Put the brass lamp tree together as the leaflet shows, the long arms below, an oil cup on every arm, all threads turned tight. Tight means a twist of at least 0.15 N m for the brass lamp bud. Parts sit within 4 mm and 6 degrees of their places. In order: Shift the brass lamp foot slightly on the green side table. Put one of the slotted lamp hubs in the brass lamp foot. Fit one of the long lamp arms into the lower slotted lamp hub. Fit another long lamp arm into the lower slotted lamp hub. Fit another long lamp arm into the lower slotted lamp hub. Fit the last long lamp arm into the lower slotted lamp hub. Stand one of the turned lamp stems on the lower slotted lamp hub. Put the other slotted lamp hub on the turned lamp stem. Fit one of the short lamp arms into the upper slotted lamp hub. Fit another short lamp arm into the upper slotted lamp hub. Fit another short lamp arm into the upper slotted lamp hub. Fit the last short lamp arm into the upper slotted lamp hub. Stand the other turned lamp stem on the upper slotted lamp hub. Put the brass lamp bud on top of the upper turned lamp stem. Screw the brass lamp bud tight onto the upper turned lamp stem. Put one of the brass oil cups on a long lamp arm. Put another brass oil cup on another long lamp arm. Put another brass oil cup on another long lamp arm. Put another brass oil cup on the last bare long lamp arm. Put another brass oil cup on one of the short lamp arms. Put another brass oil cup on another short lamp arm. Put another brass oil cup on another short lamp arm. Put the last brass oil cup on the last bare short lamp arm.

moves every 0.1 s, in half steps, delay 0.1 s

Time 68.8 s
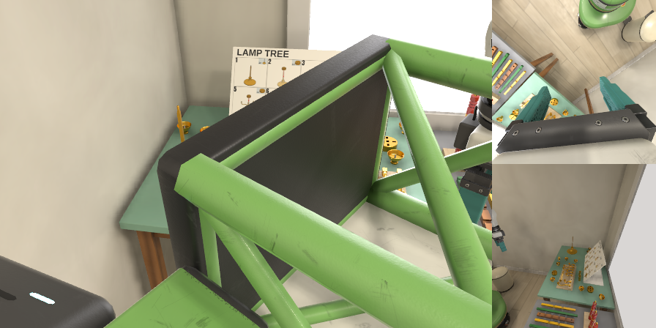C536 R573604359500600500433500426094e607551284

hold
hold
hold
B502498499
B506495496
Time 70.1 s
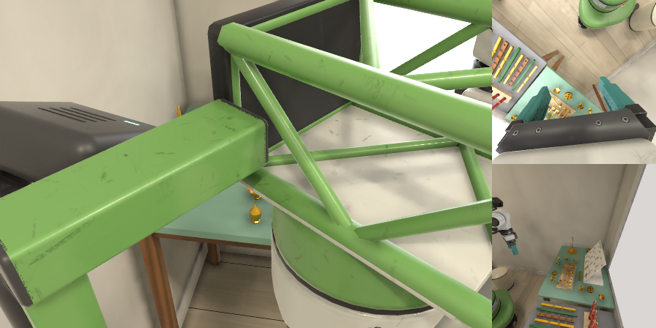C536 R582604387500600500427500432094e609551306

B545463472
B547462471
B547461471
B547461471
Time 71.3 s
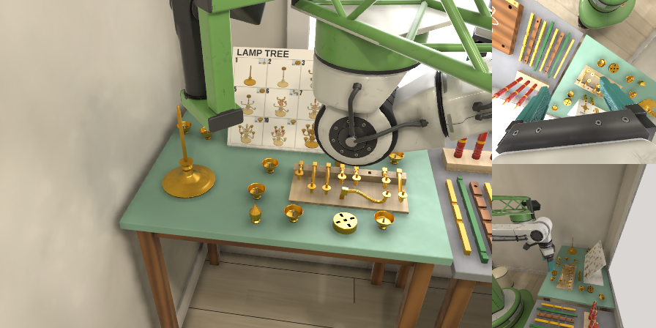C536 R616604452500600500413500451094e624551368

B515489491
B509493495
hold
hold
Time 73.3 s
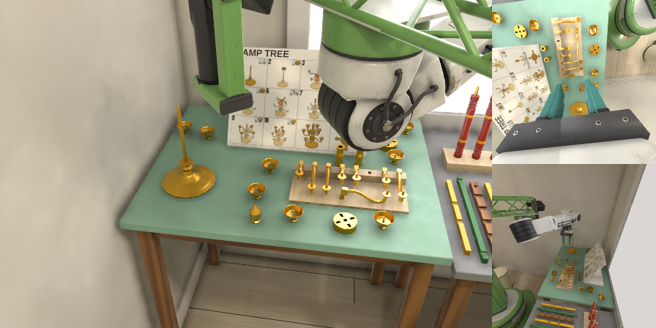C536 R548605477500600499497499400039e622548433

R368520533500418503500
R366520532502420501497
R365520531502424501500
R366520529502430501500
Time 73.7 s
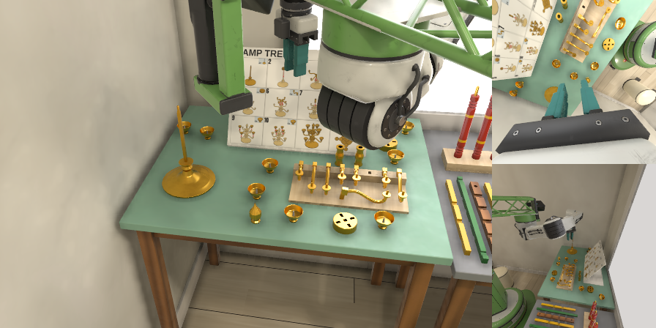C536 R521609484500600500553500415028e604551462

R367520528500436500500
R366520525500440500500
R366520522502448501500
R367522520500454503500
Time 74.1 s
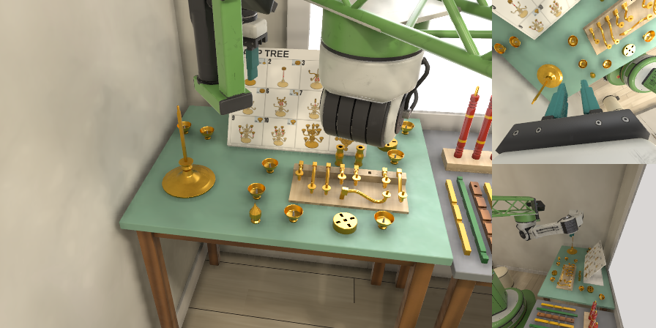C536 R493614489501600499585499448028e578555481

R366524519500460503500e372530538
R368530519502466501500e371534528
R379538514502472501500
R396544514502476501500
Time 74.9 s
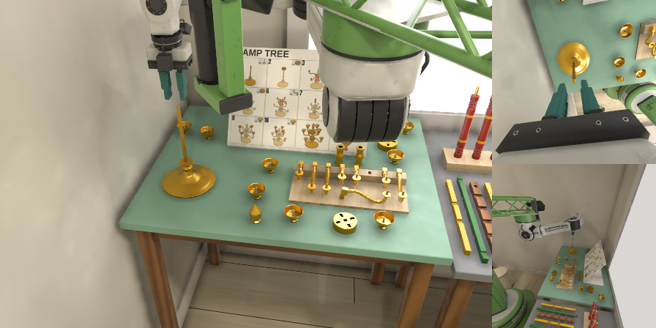C536 R452629494500600500599499483028e535567491

hold
hold
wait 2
R502498501
hold
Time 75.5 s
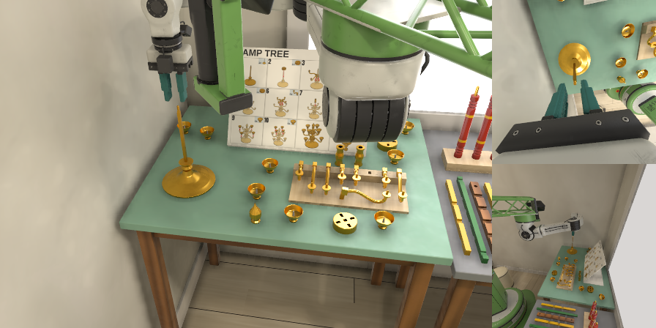C536 R452629494500600500598500483028e535568491

hold
hold
R501516498
R501534496500502500500
R501550496
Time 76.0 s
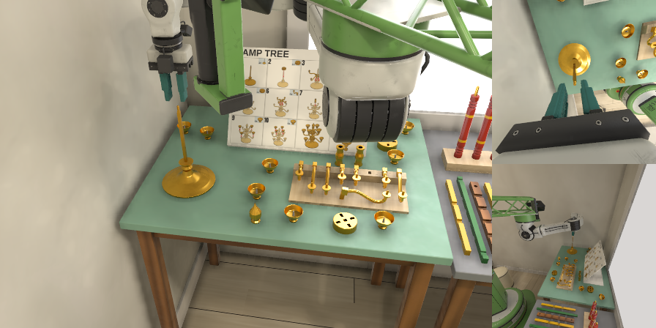C536 R453630494500600500598500483028e535569491

R501552498
R501548498
R500536500
R500518500
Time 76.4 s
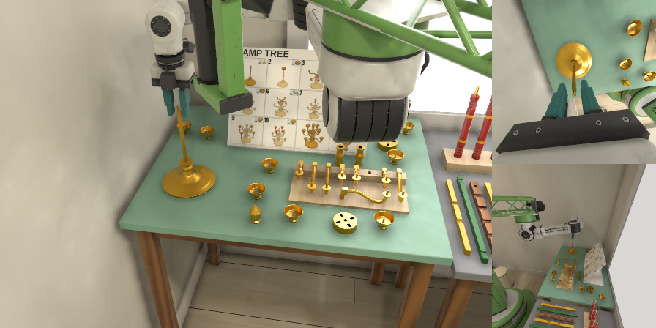C536 R453640494500600500598500482028e535574492

R500506500
hold
R500498500500500500472
R500498500
hold
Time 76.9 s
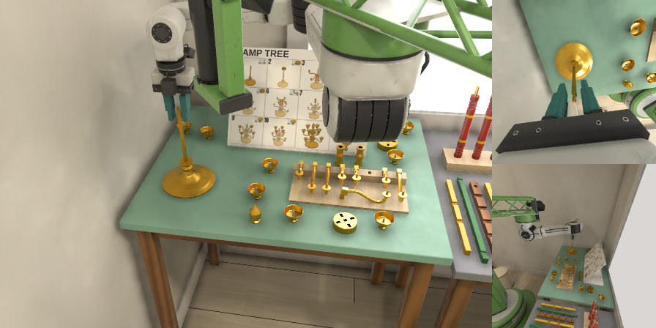C536 R453643494500600500598500482028e535575492

hold
hold
hold
hold
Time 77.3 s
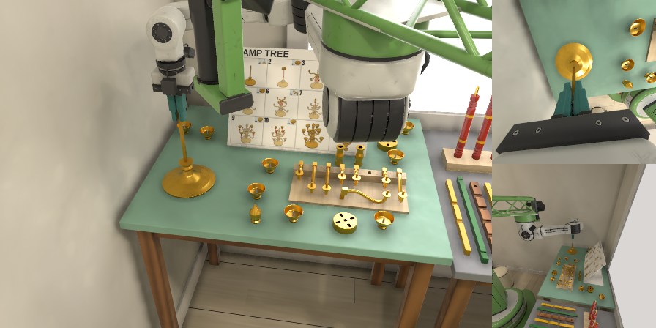C536 R453643494500600500598500482008e535575492

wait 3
R500494500
R501488498
R506482499
R512476497
R521472495
R526472494
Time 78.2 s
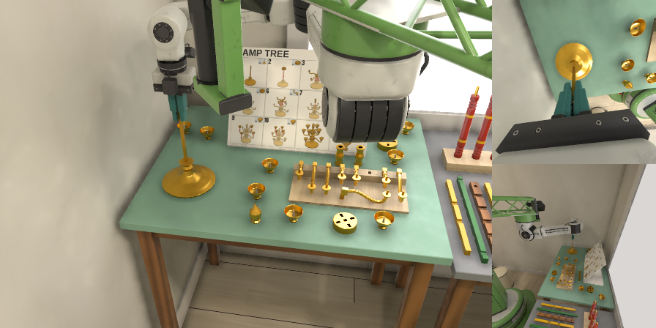C536 R454643494499600500598501482008e536575492

R526462494
R526468494
R526478494
R526492494
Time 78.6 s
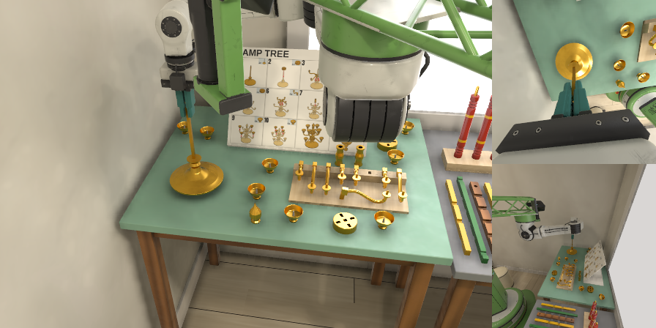C536 R459639493500600500598500482008e542573492

R522496496
R513498495
R506498499
R501496498
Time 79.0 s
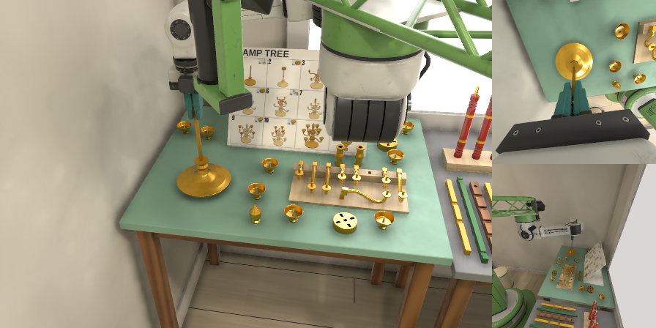C536 R464641492500600500598500482008e546573492

R501492498
hold
hold
R501500498500500500520
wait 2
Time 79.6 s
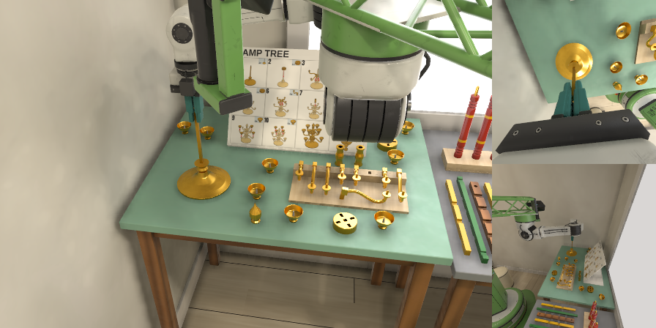C536 R464643492500600500598500481008e546574492

hold
hold
hold
hold
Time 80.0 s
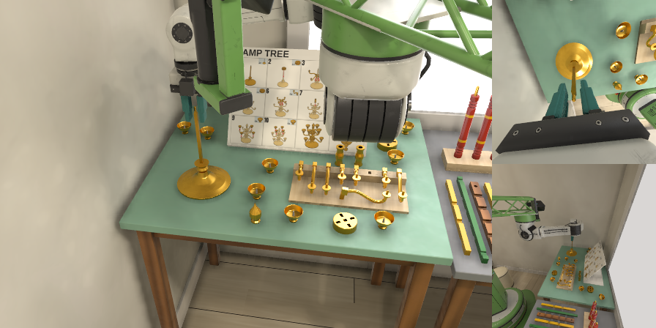C536 R464643492500600500598500482028e546574492

hold
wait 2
R500488500
R500472500
R500454500
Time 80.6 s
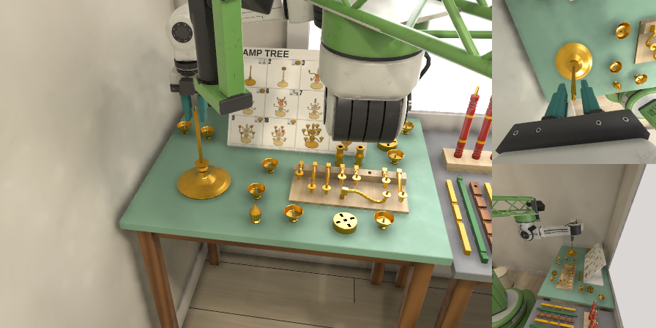C536 R464641492500600500598500482028e546574492

R502440501
R511434508
R526438519504496498506
R561470539514488498500
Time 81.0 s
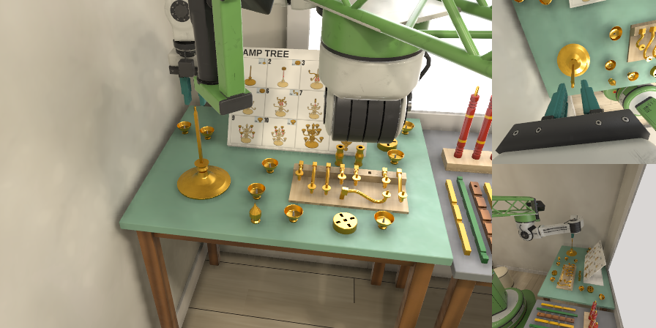C536 R465630493500600500598500482028e547568491

R594504555524478497514
R616532558534468497500e616498480
R620544549542460500511
R622550539549454503500
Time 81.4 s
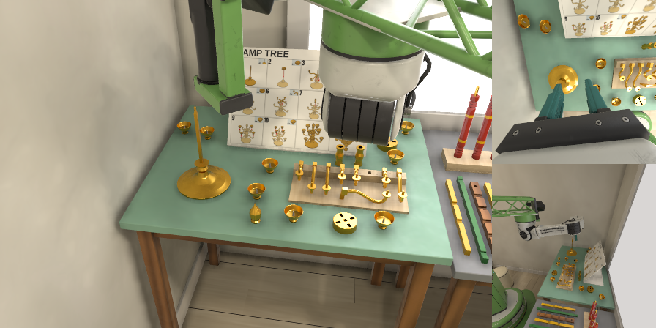C536 R485631504500598520600500500046e564564488

R623550527551450507506
R620550515549452511500
R619548506544456514506
R619548499537462514500
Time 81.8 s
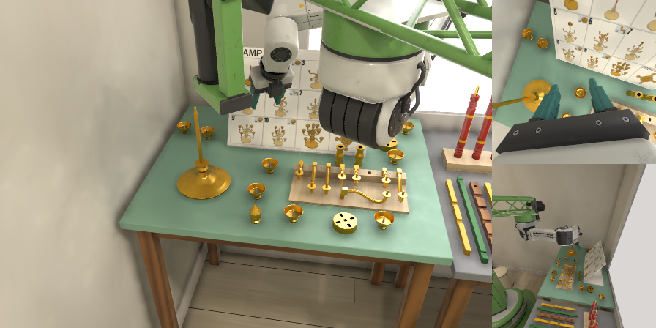C536 R510642508482585550594500534059e595567474

R622548494529470514505e635534353
R625548491521478512500e605516354
R625548491513484509505e577494368
R628548493508492506500e546472398
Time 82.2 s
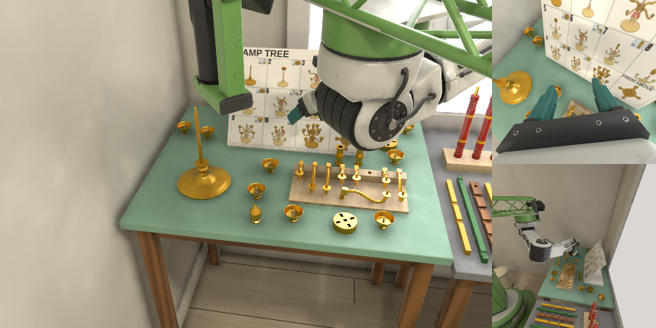C536 R535652507463572559585500552070e623574446

R628550496503496502500
R630550500
R630548507
R632544516
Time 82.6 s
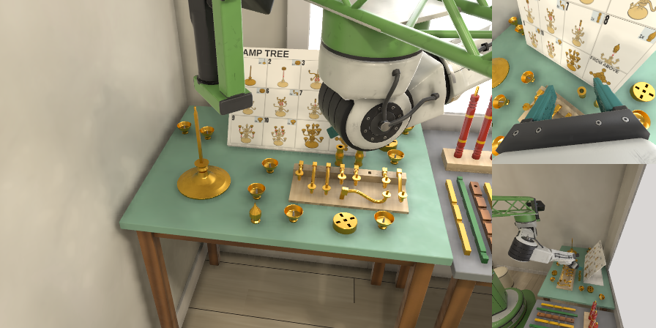C536 R562663506460569560584500555072e629567429

R629542526
R625542538e479486544
R619542551
R602544561
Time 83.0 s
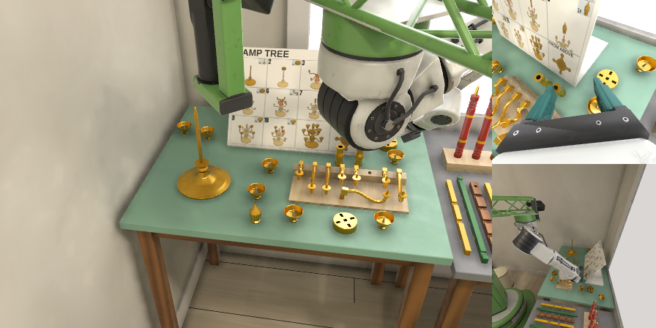C536 R589672512460569560584500555072e625559435

R581546568
R543544560
R512536545
R495522524
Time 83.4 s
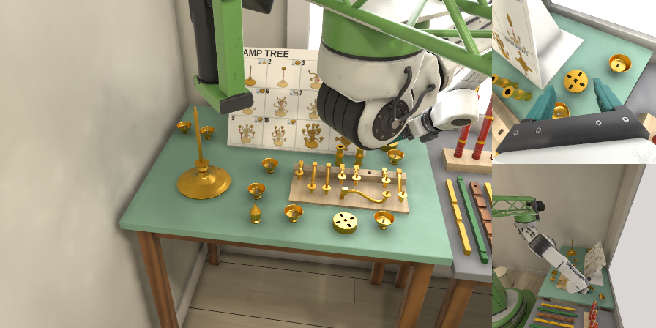C536 R603681525460570560583501555072e621567447

hold
hold
hold
hold
hold
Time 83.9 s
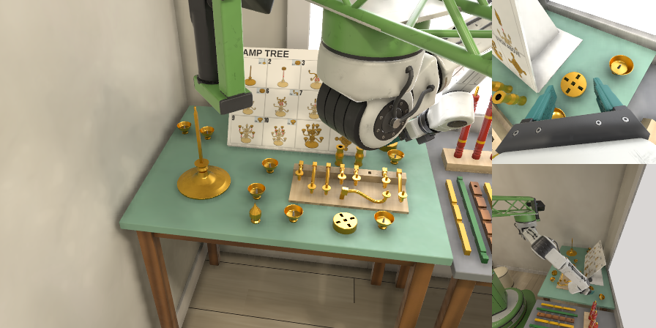C536 R602683527460570560584500555072e620570450

R498498499
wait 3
R494510505
R488520513
R483526520
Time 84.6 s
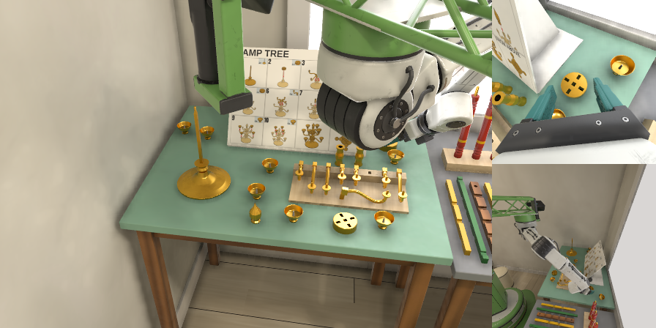C536 R601684527460570560584500555072e620571450

R485526521
R487522518501502498500
R491516513
R495508507
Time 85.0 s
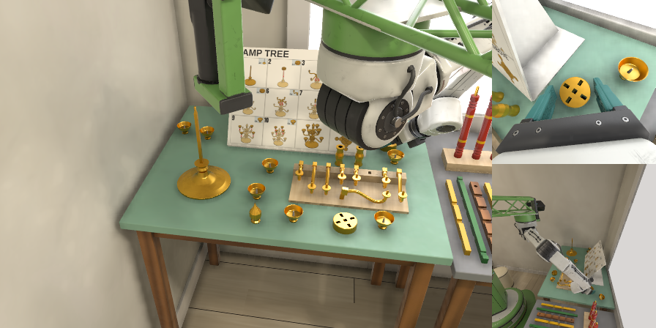C536 R598689531461570560584500554072e618576454

hold
hold
R500498500500500500460
R500500500500500500460
R500500500500500500460
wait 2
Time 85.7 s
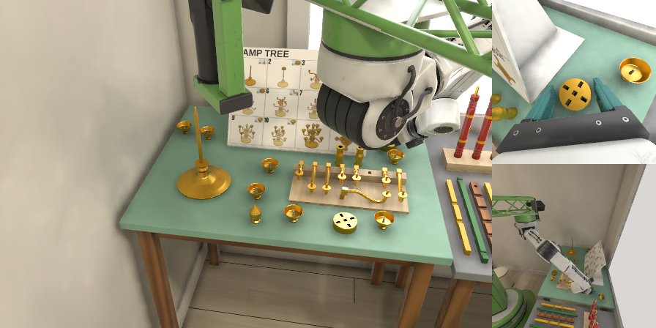C536 R598690532461570561584500554072e618578454

hold
hold
R500498500500500500460
R500498500500500500460
R500498500500498500490
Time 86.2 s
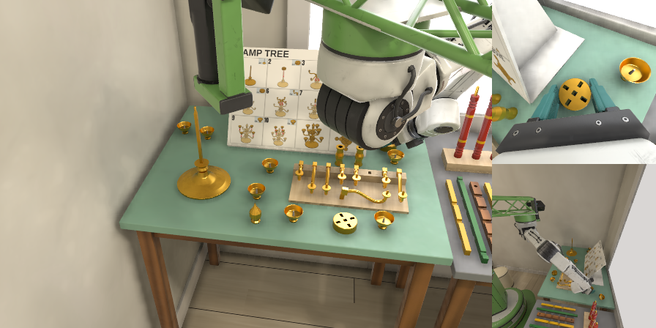C536 R598690532461570560584500554058e618577454

R500498500500500500490
R500498500500500500490
hold
hold
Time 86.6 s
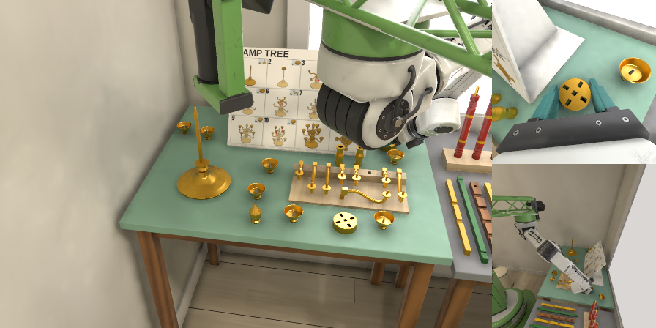C536 R598690532461570560584500554057e618577454

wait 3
R501480498
R505460496
R523438485
R535424468e515436462
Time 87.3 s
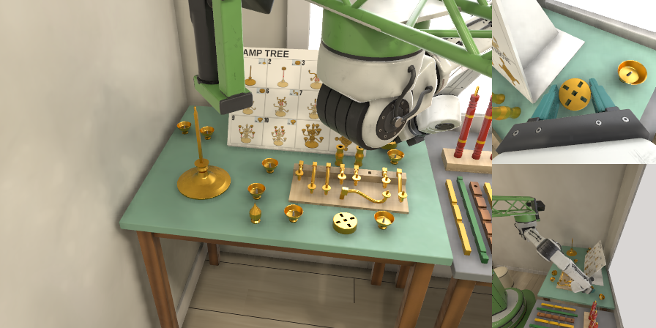C536 R598687532461570560584500554057e618574454

R511414451e517420446
R465414443
R417428455
R386440470
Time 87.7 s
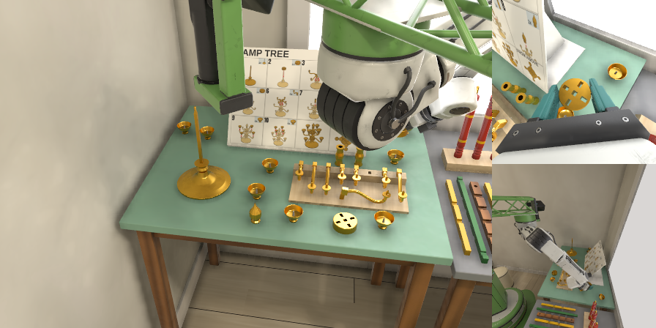C536 R599670523461570560584499554057e620558444

R369450480
R370452483
R368454484
R367454483500500503500e518532488
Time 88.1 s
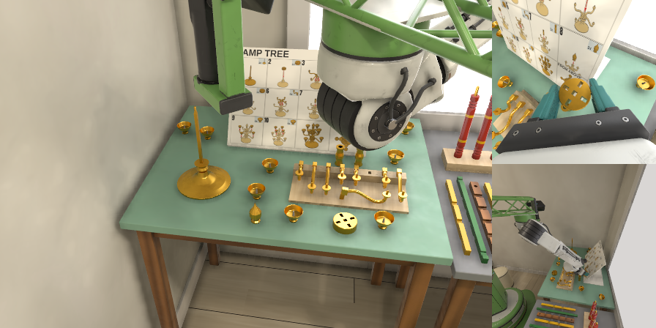C536 R574659518462570560584499554057e620551440

R368454482e518548498
R370454483502502501500e510552517
R370454483e494550540
R369454480e478544558
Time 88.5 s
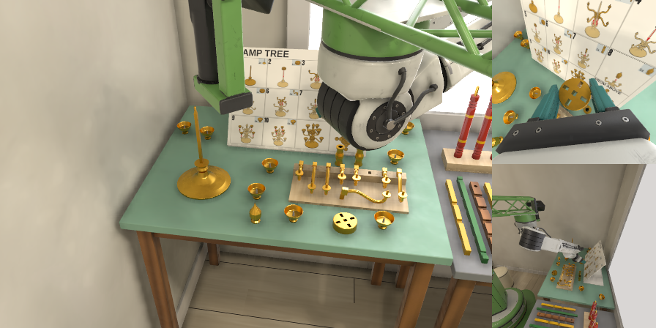C536 R547650515462570561584500554057e623559440

R370454476500500500500e462534574
R371454471e447524585
R372452465e426514592
R376450460e415504591
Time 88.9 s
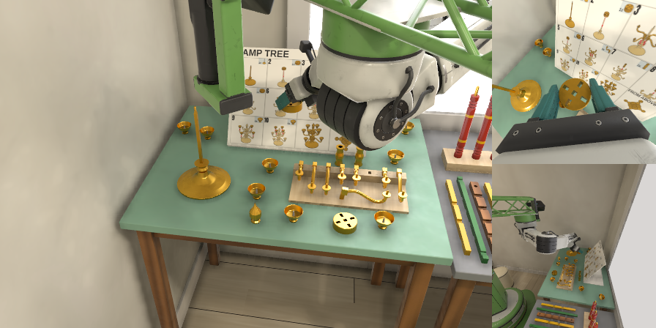C536 R520641510462570561585499553057e615566455

R380448451e400492588
R383448443e391486584
R387448434500502500500e378482580
R393452426e365478571
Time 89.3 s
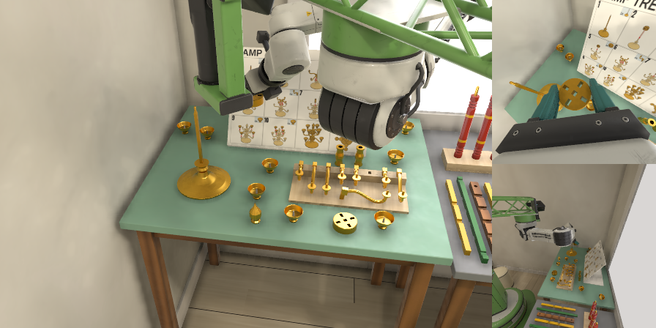C536 R495631501462570561585499553057e596565474

R403462418e360478557
R418476419e365484544
R445502439e396502529
R471522465e440516518
